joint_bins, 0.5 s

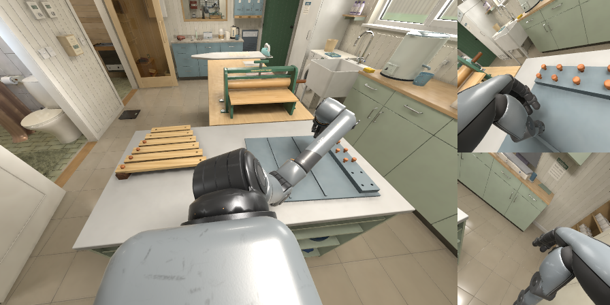R joints 80 53 -44 95 -117 94 -129, 586 -68 339, 0 0 -100, 100 0 0, 96, tips 17 -13 122, 29 106 123, 6 107 125, -18 107 121. L joints 28 22 32 84 -9 -85 20, 556 600 116, 1 -1 -100, -63 -78 0, 21, tips 17 -28 124, 25 -66 125, 6 -66 124, -13 -41 67. Torso joints 710. Base. Head 83 45. Camera 60 81 587, 9 71 -70, 99 -12 0

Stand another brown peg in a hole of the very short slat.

128 128 128 128 128 128 128 255 128 128 128 128 128 128 128 128 128 128 128 128 161 123 99 84 128 148 134 56 128 128 128 128 128 128 128 128 128 128 128 128 128 128 128 128 128 128
